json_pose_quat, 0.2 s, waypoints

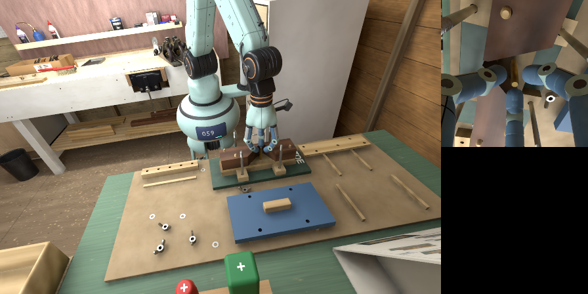R 407 142 107, 2 0 -100, 96 -28 2, 19, tips 0 -17 146, 15 9 146, -15 9 147. Base. Camera 918 -15 522, -79 4 -61, 14 98 -11
{"arm": {"position": [0.407, 0.142, 0.107], "rotation": [0.006, 0.799, 0.601, 0.008], "gripper": 0.019, "thumb": [0.000, -0.017, 0.146], "index": [0.015, 0.009, 0.146], "middle": [-0.015, 0.009, 0.147]}, "base": [0.000, 0.000, 0.000]}

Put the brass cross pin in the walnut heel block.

{"arm": {"position": [0.407, 0.142, 0.144], "gripper": 0.045, "thumb": [0.000, -0.035, 0.146], "index": [0.031, 0.018, 0.146], "middle": [-0.031, 0.018, 0.147]}}
